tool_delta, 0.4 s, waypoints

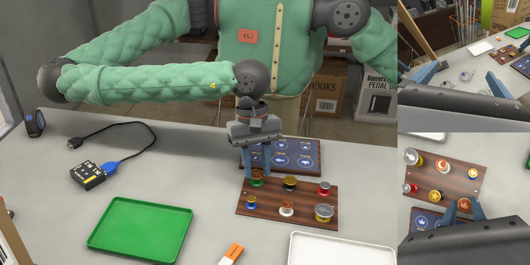R 98 598 663, 7 94 -32, -98 0 -21, 33. L 557 404 663, -54 39 -75, -65 37 66, 110. Camera 642, -3 59 81, 100 6 0

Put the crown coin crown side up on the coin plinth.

R500500505500500500490 L500500500500500500500
